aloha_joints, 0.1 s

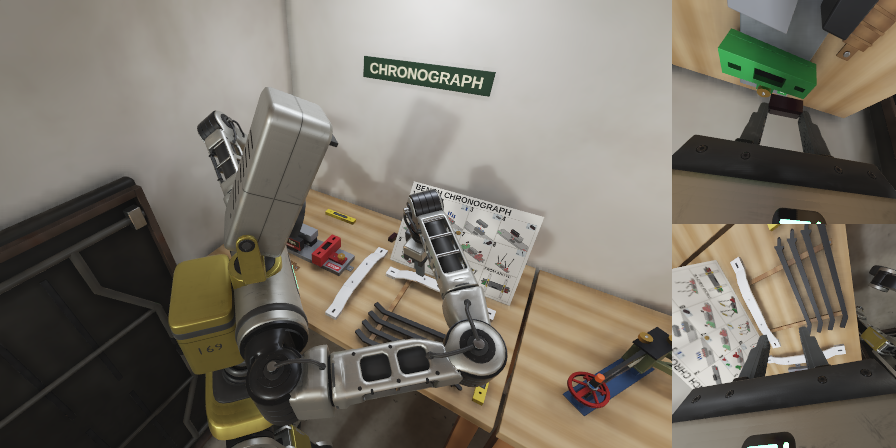R joints 97 15 -75 96 -94 97 139, 441 18 292, 24 12 -96, -82 -51 -27, 42. L joints 22 126 -72 120 79 -64 -31, 86 594 119, -41 36 -84, -66 -76 0, 43. Torso joints 433. Base. Camera 63 -502 886, 22 76 -61, 96 -28 -1
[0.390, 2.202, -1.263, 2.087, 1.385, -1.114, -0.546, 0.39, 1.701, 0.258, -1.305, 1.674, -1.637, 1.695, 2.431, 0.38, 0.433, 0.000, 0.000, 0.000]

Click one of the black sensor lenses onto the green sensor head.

[0.353, 2.125, -1.229, 2.049, 1.273, -1.111, -0.571, 0.30, 1.701, 0.259, -1.304, 1.674, -1.636, 1.696, 2.431, 0.38, 0.433, 0.000, 0.000, 0.000]
